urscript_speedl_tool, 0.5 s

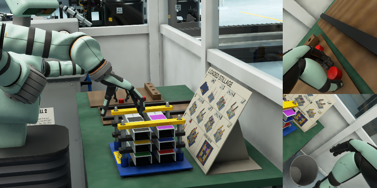R -64 368 1203, -1 100 0, 99 1 17, 81, tips 13 -10 103, 18 89 104, 3 90 105. L -120 622 2237, 0 100 0, -99 0 -17, 35, tips 13 -16 104, 17 -63 105, 3 -63 105. Base. Camera 648, -1 26 97, 100 3 0

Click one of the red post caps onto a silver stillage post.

speedl(in_tool([0.000, 0.000, 0.000, 0.00, 0.00, 0.00]), a=5) # right
rq_move(0) # right
set_thumb([0.000, 0.000, 0.000]) # right
set_index([0.000, 0.000, 0.000]) # right
set_middle([0.000, 0.000, 0.000]) # right
speedl(in_tool([0.002, 0.000, 0.002, 0.00, 0.00, 0.00]), a=5) # left
rq_move(175) # left
set_thumb([0.000, -0.010, 0.000]) # left
set_index([0.000, 0.009, 0.000]) # left
set_middle([0.001, 0.011, 0.000]) # left
set_base([0.000, 0.000, 0.000])
